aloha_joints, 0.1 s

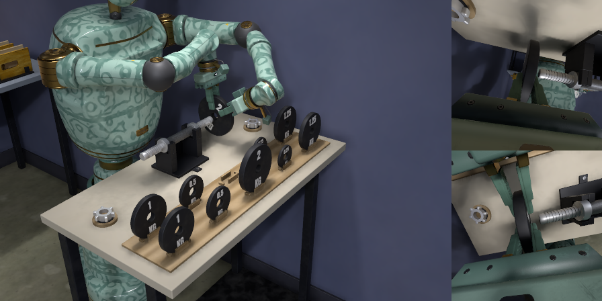R joints 101 -14 -88 91 -137 117 69, 365 144 129, 15 -2 -99, -6 -100 1, 18. L joints 104 19 -115 72 -93 141 -9, 410 141 116, -84 4 -54, -6 -100 1, 18. Torso joints 273. Base. Camera 1300 -1138 809, -50 72 -48, 83 56 -2
[1.813, 0.337, -2.006, 1.262, -1.624, 2.461, -0.159, 0.16, 1.763, -0.244, -1.542, 1.595, -2.384, 2.035, 1.211, 0.16, 0.273, 0.000, 0.000, 0.000]

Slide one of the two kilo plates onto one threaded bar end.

[1.809, 0.326, -2.000, 1.260, -1.616, 2.467, -0.146, 0.00, 1.764, -0.227, -1.534, 1.615, -2.384, 2.034, 1.213, 0.00, 0.273, 0.000, 0.000, 0.000]
